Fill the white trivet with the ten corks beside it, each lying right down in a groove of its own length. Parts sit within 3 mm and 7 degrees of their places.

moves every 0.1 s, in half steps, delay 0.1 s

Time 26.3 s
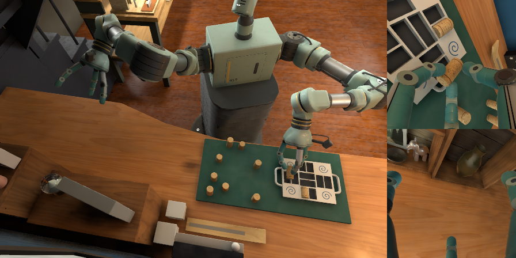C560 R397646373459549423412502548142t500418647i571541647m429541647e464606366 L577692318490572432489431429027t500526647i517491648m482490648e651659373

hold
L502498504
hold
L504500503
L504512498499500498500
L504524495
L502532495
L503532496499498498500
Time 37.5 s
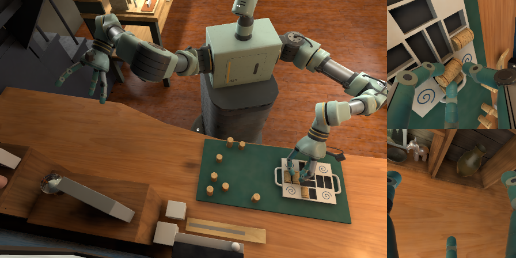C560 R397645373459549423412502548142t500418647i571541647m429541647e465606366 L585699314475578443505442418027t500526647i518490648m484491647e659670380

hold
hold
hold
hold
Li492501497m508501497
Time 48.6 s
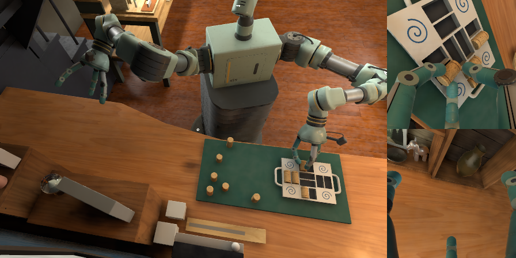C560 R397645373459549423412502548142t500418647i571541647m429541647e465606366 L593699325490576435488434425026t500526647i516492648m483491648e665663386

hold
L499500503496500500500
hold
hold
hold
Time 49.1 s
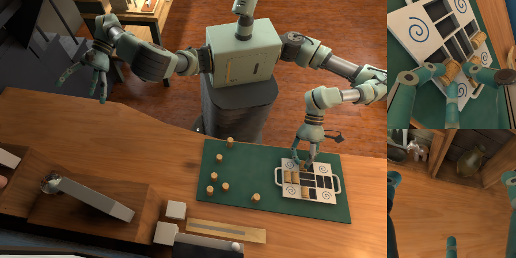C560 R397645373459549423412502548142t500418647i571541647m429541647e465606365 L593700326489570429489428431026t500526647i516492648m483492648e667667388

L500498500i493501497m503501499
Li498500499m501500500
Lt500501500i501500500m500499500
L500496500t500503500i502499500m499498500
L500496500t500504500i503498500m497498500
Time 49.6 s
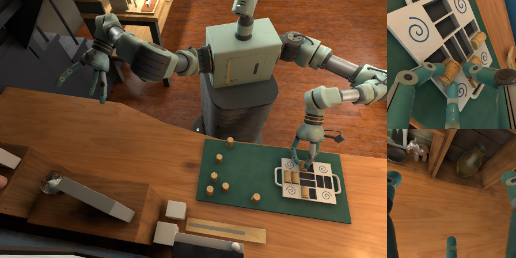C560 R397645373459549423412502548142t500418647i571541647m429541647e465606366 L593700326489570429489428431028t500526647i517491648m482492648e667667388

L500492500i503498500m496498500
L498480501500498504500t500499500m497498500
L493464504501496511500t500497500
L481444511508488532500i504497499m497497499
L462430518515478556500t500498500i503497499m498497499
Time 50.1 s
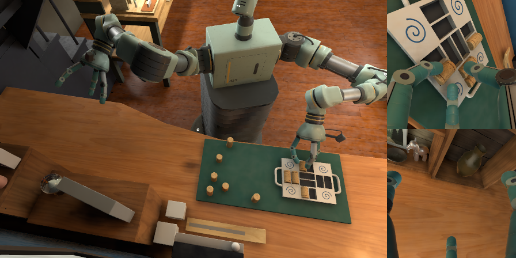C560 R397645373459549423412502548142t500418647i571541647m429541647e465606366 L593697325488570429492428431034t500527647i520489648m478489648e667666388

L439428526525468580500m499498499
L418434533536462594500
L397444540547458599500
L382456546558456598500
L369466551568454595500i499500500
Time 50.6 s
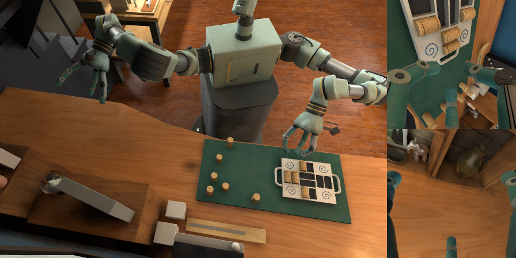C560 R397645373459549423412502548142t500418647i571541647m429541647e465606366 L579685331465570438541452422037t500526647i523487647m477487647e664669384

L361478553576454589500
L357488555585452581500
L359496554592454573500
L367502552599454564500
L378508548603454555500
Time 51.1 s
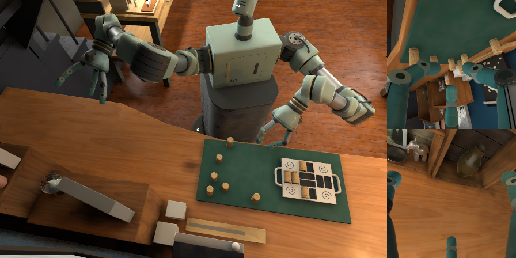C560 R397646373459549423412502548142t500418647i571541647m429541647e465606366 L552682341441570461572525436037t500526647i522487647m477487647e645681370

L396514543606454544500
L415518537605456534500
L444518526590462524500
L467514518569472514500
L485510510543484508500
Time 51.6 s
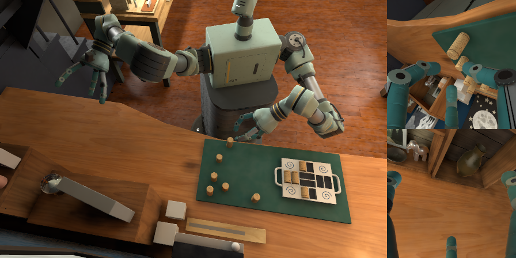C560 R397646373459549423412502548142t500418647i571541647m429541647e465606366 L533686349429570489571570491036t500526647i522487647m477487647e623694363

L494504506523492504500
hold
hold
hold
hold
L501510502
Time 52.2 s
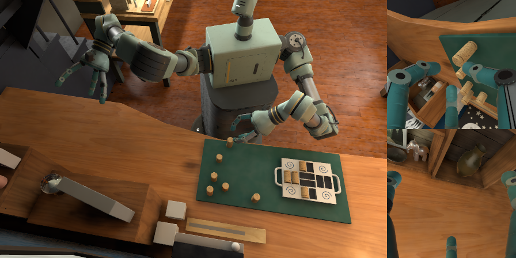C560 R397646373459549423412502548142t500418647i571541647m429541647e465606366 L532687349428570496569572505036t500526647i522487647m477487647e620697363

L498524501
L494546501
L491562500
L492560502
L494546501
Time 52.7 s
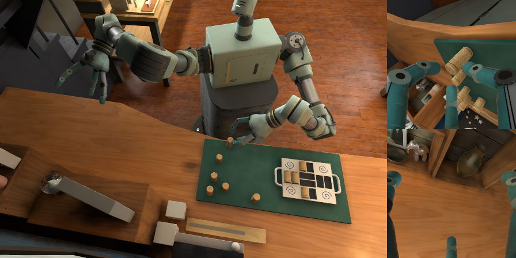C560 R397646373459549423412502548142t500418647i571541647m429541647e465606366 L531694349428569496569572505036t500526647i522487647m477487647e620702364

L498526501
hold
hold
L502500504
hold
hold
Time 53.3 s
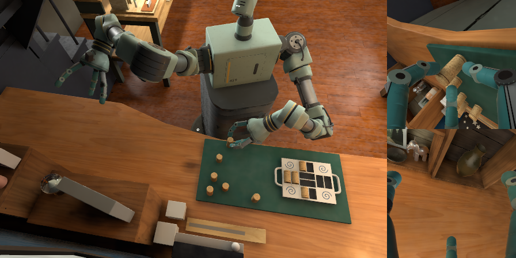C560 R397646373459549423412502548142t500418647i571541647m429541647e465606366 L530699349428569495569572505036t500526647i522487647m477487647e620706366

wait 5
Li497502501m504502501
hold
Li497502501
Li495503500m505502500
Li495503499m505503499
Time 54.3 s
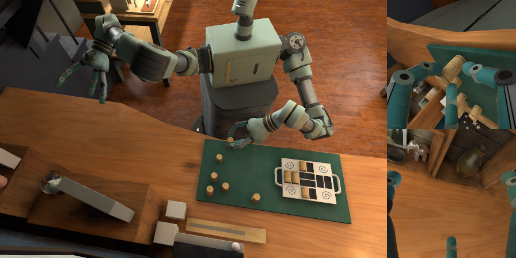C560 R397646373459549423412502548142t500418647i571541647m429541647e465606366 L530699349428570495569572505032t500526647i520488648m480489648e620706367

Li494504499m505503499
L504498503i494504498m506503499
Li493504498m506502499
Li492504497m507502498
Li491503496m509502496
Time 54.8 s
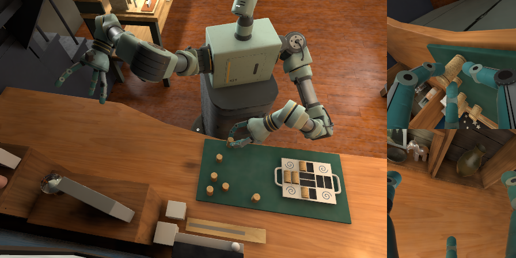C560 R397646373459549423412502548142t500418647i571541647m429541647e465606366 L530698349428569495569572505028t500526647i517491648m482491648e620706367

L501498502m510502496
Li490502496m510501496
hold
hold
L503488501497502499500
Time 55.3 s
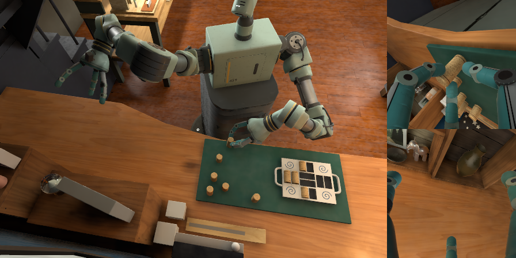C560 R397646373459549423412502548142t500418647i571541647m429541647e465606366 L530698349428569495569572505027t500526647i517491648m483491648e620706367

L506478499491508500500
L518464490476524497500
L530454479459542495500
L548450467442562493500
L563452457430578493500
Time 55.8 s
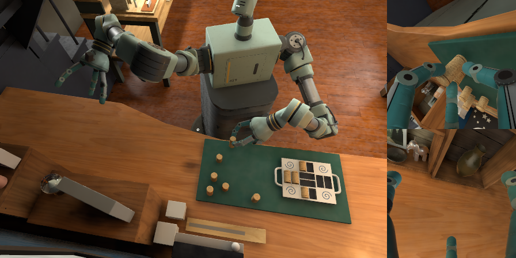C560 R397646373459549423412502548142t500418647i571541647m429541647e465606366 L533694347429570496570570487027t500526647i517491648m483491648e622702365

L578458446422586495500
L587464439419590494500
L598472433417592495500
L607476428417592495500
L613482427418592497500
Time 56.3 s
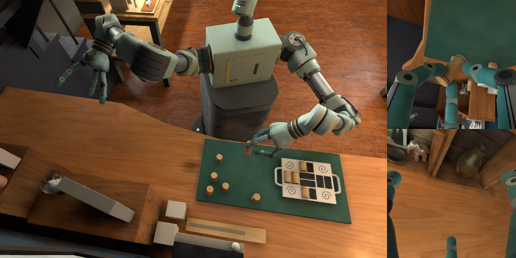C560 R397646373459549423412502548142t500418647i571541647m429541647e465606366 L548687336431572500546543422027t500526647i517491648m483491648e635687366

L615486426421590498500
L615492428422590499500
L615496430422590499500e539434517
L614500433422592499500
L610502435422592499500
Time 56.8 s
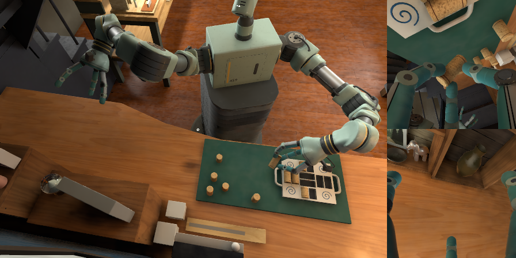C560 R397645373459549423412502548142t500418647i571541647m429541647e465606366 L569686322433574503490496401027t500526647i517491648m483491648e646676370

L606506440423592501500
L602508444423592501500
L594510451423592501500
L586514457423594501500
L573516467424596503500
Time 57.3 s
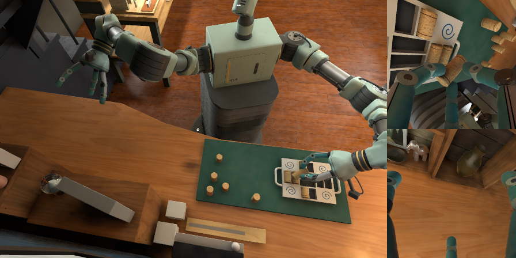C560 R397646373459549423412502548142t500418647i571541647m429541647e464606366 L589688311435576506439453437027t500526647i517491648m483491648e649665371

L559518475425596505500
L541516484434586504500
L526514493446570502500
L513510500464546501500
L506504503479526500500
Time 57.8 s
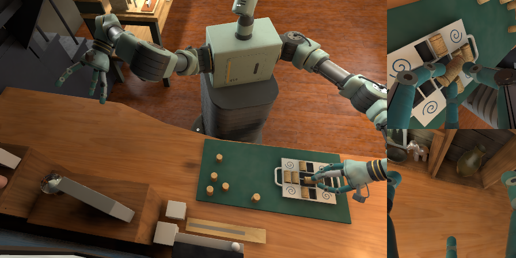C560 R397645373459549423412502548142t500418647i571541647m429541647e464606366 L598691306437577509422437502027t500526647i517491648m483491648e646661369

hold
L502498504
hold
hold
L499500503
L495512503
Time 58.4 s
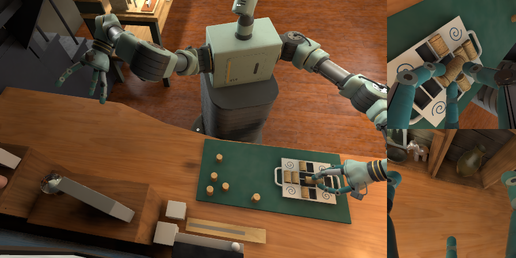C560 R397645373459549423412502548142t500418647i571541647m429541647e464606366 L599692306438578509423438512027t500526647i517491648m483491648e646660369

L491524505497500499500
L491532505
L493532504
L496526505
L497516504
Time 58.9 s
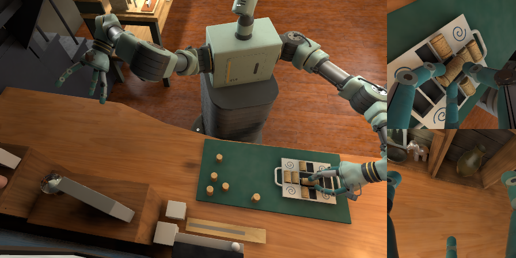C560 R397645373459549423412502548142t500418647i571541647m429541647e464606366 L598697306438578508423438513027t500526647i517491648m483491648e647663370

L497510504
L497506504501500502500
L499508503502500508500
L502512504503500514500
hold
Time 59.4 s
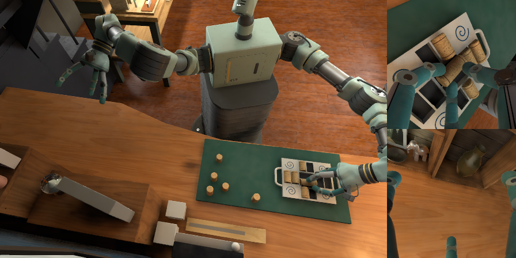C560 R397645373459549423412502548142t500418647i571541647m429541647e464606366 L597699306437577508424437512027t500526647i517491648m483491648e647665370

L501506502501500511500
L499502503
hold
hold
Li497501499m506501498
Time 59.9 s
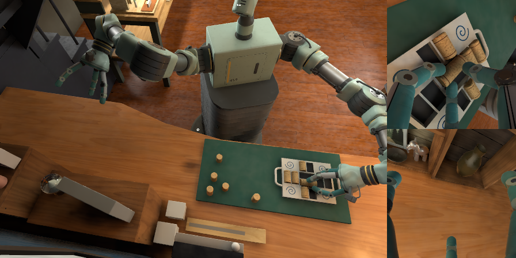C560 R397645373459549423412502548142t500418647i571541647m429541647e464606366 L598700306433574509427432512027t500526647i517491648m483491648e647668370

L497498504i499500500m502500500
Lt500501500i500499500m499499500
Lt500503500i501499500m498499500
Lt500504500i502498500m497498500
L496494502t500502500m497498500
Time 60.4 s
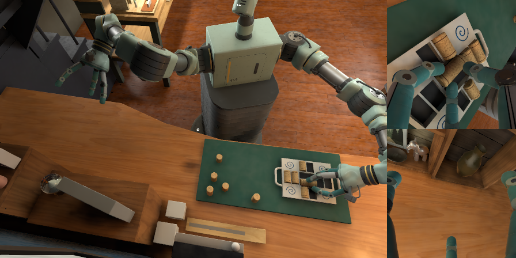C560 R397645373459549423412502548142t500418647i571541647m429541647e464606366 L598700306433574509427432512030t500528647i519491648m482490647e647668370

L496486502502498499500t500499500i502498500m497498500
L494474501506492499500t500497500m497498500
L484458500521476497500t500497500i504497499m496497500
L471448497537456496500i503498499
L452444496555438493500m499499500
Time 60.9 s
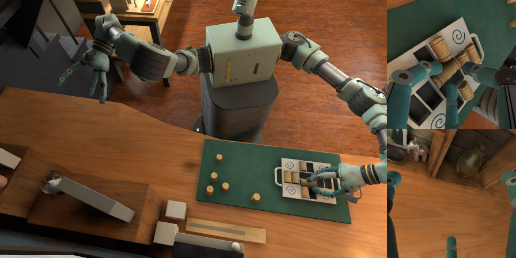C560 R397645373459549423412502548142t500418647i571541647m429541647e464606366 L596697306433574509426432504035t500527647i522488647m478488647e647666370

L437446493567424493500i500499499m500500499
L421452493576416493500
L409458493579412494500
L399466491580412493500
L391472493580412493500e434506467
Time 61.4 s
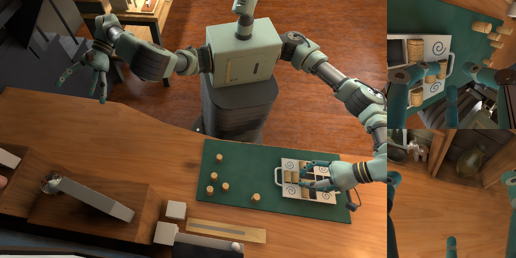C560 R397645373459549423412502548142t500418647i571541647m429541647e464606366 L583688304432573508438449441036t500526647i522487646m477487646e641662366

L384478493580412493500e428512469
L379486495580410493500e428512469
L377490496580410493500e424510469
L376494499581410494500
L379498500581410494500
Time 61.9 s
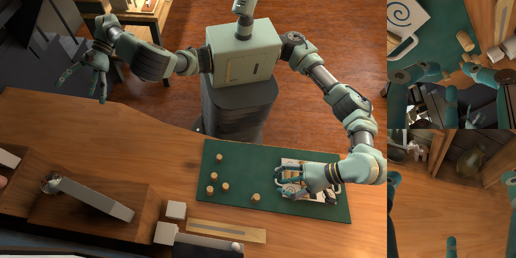C560 R397646373459549423412502548142t500418647i571541647m429541647e464606366 L561684302432573507485495401036t500526647i522487646m477487646e628663360

L383502503582412496500
L390506503582412496500
L396510506582412496500
L408512507582412496500
L418514508582412496500
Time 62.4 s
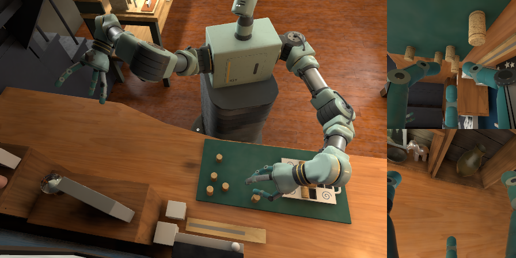C560 R397646373459549423412502548142t500418647i571541647m429541647e464606366 L539686302430572506540545420036t500526647i522487646m477487646e615666356

L432516510582414496500
L447516508579418495500
L465514510567430498500
L480512509551448497500
L492506507531468499500
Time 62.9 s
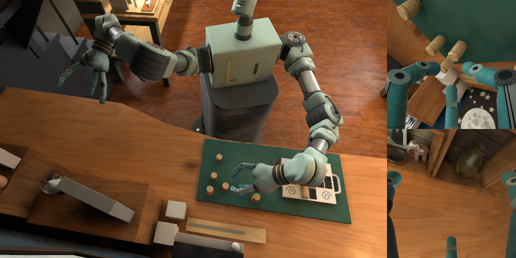C560 R397646373459549423412502548142t500418647i571541647m429541647e465606366 L527689303430571505569570481036t500526647i522487646m477487646e606670355

hold
hold
L502498504
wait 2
L497510504
L494526506
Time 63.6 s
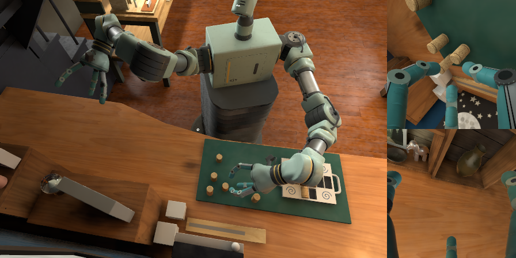C560 R397646373459549423412502548142t500418647i571541647m429541647e465606366 L526690303429571505571571495036t500526647i522487646m477487646e606671355

L488548507
L483562507
L483558507
L486546508
L492526507
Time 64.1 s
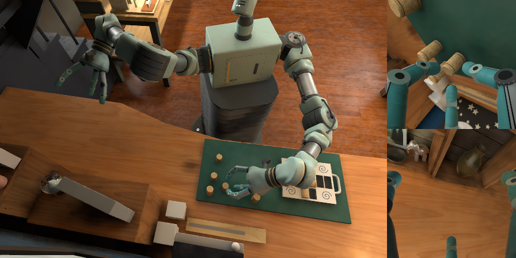C560 R397646373459549423412502548142t500418647i571541647m429541647e465606366 L524698304429571505571571495036t500526647i522487646m477487646e605677355

hold
hold
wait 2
L501498502i497502501m504502501
hold
Li497502501
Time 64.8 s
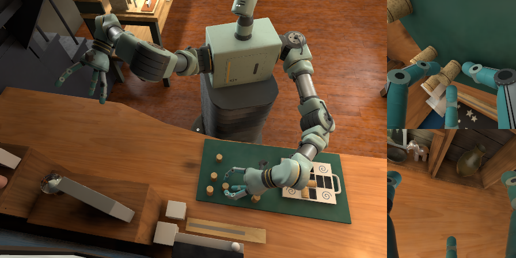C560 R397646373459549423412502548142t500418647i571541647m429541647e465606366 L522702304429571505571571495036t500526647i522487646m477487647e605680356

Li496502500m504502500
Li496503500m505502500
Li495503499m505503499
Li496503500m505503499
Li495503500m506503499
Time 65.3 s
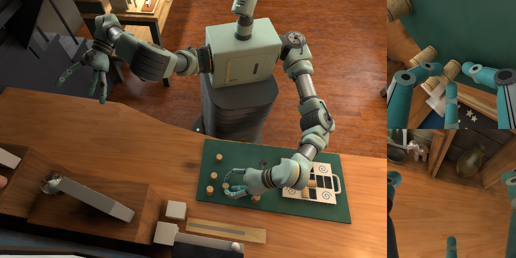C560 R397646373459549423412502548142t500418647i571541647m429541647e465606366 L522702304429571505571571495029t500526647i518490648m482490648e605679356

L502498504m507502498
Li493503498m508502498
Li491503496m509502496
Lm510502496
hold
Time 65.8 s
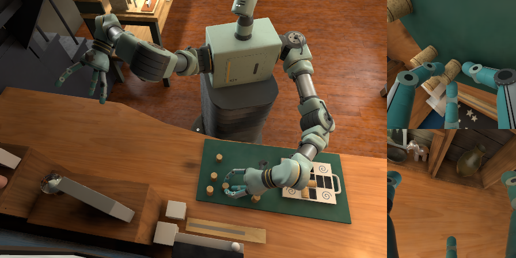C560 R397646373459549423412502548142t500418647i571541647m429541647e465606366 L522702304429571505570571495027t500526647i517491648m483491648e605679356

hold
L504484503497500499500
L511466503493502499500
L526444502477508499500e523480501
L547428502461514499500
L573426501440524494500
L596432500428530489500
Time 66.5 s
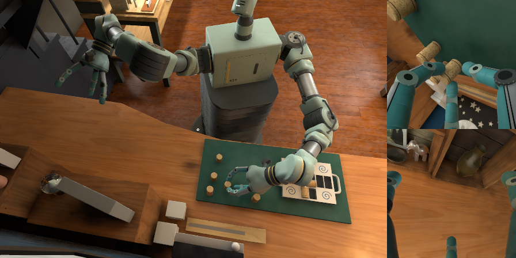C560 R397646373459549423412502548142t500418647i571541647m429541647e465606366 L525696304430571501571570487027t500526647i518492648m484491648e608677356

L618444499421534484500
L633454498418536479500
L647466497418538472500
L656476497422540465500
L659484500425540459500
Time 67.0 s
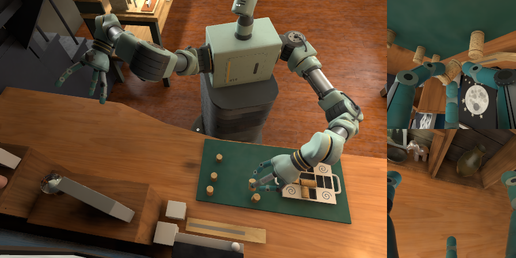C560 R397646373459549423412502548142t500418647i571541647m429541647e464606366 L547686302435573478569544443027t500526647i518492648m484491648e629673361

L659492500429540454500
L656502501434540450500
L650510500436542446500
L637516500442542440500
L622522502446542438500
